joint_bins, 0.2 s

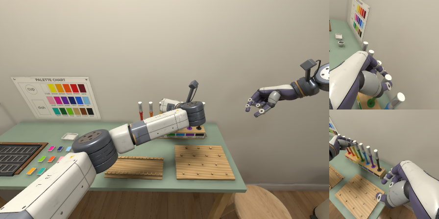R joints 72 60 -46 76 108 -82 11, 584 -334 262, -25 57 -79, 95 31 -8, 13, tips 15 27 125, 15 67 126, 6 43 74, -10 40 66, -21 39 59. L joints 76 -2 -76 71 2 -102 153, 723 -25 208, 85 -15 -51, -21 -97 -7, 5, tips 17 -32 124, 16 -59 126, 7 -44 63, -10 -43 57, -22 -42 52. Torso joints 626. Base. Camera 138 1 558, 84 1 -54, 1 -100 0

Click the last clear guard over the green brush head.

128 127 128 127 128 128 127 34 128 128 128 128 128 128 128 128 128 128 128 128 128 128 128 127 128 125 126 127 130 129 0 128 124 126 129 132 126 128 128 128 128 128 128 128 128 128 128 128 128 128
